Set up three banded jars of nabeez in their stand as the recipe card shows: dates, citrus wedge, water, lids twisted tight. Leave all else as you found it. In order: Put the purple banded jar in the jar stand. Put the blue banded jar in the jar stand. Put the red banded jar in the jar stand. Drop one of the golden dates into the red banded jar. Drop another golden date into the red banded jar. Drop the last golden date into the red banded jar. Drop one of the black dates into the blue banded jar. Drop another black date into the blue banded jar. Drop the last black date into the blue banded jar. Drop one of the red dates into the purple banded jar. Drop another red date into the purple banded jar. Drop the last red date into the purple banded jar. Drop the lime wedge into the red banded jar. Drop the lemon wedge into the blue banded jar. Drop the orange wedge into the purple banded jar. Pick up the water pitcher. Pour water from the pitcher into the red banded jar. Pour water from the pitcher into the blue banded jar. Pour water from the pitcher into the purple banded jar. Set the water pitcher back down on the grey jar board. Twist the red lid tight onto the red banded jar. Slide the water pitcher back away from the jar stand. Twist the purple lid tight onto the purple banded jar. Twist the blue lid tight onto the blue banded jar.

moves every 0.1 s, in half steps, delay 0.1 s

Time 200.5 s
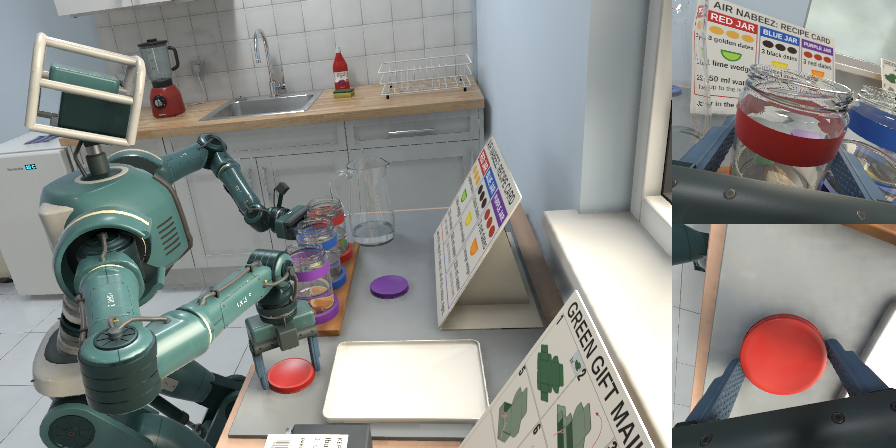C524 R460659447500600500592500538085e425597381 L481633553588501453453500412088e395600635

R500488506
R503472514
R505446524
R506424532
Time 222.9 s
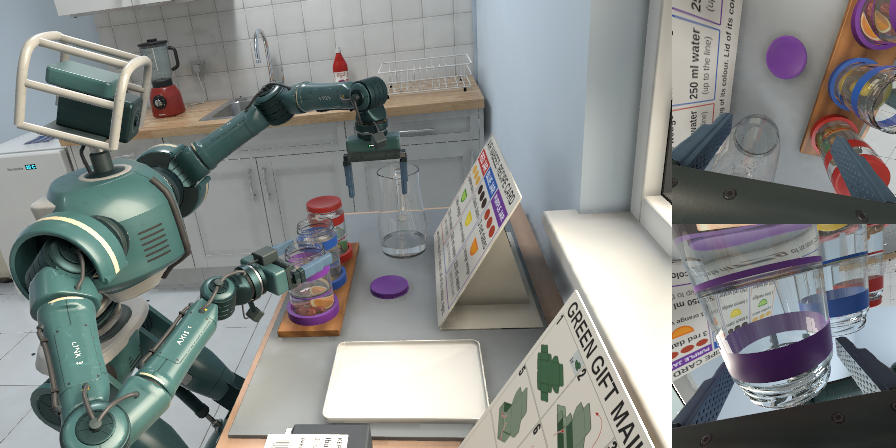C524 R472624497572501570430500572104e402633391 L509610530500600501401500512104e455563583

R500554500 L500598462
R500532500 L500598462
L500598462
L500596464
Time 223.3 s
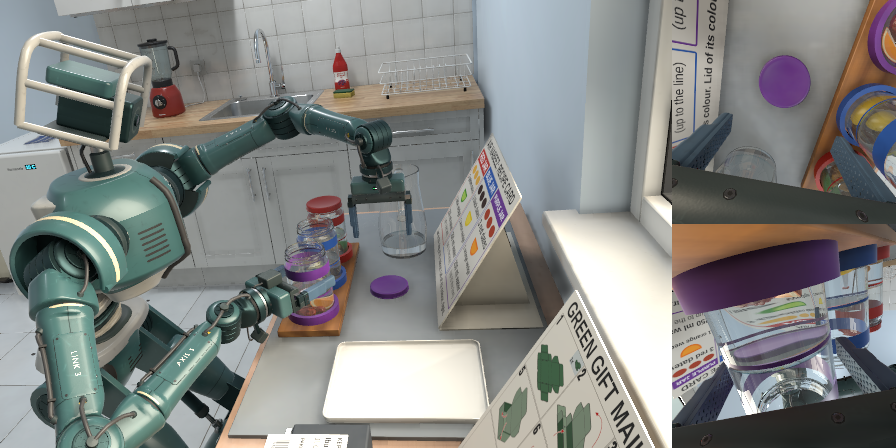C524 R472635496572501570430500572104e396641393 L509631522500600501401500512104e460571579

R500500500 L500582468e513532473
L501564476
L499540484
L500524492
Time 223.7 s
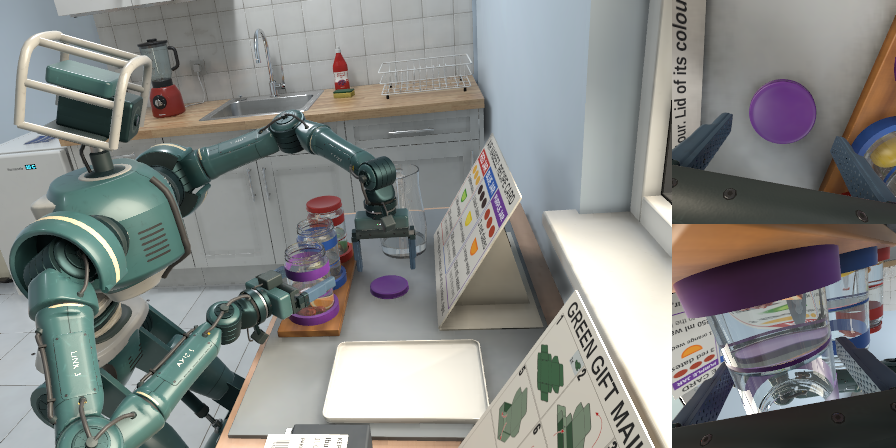C524 R472635496572501570430500572104e396641393 L509647515500600501401500512104e463578574

hold
hold
hold
hold
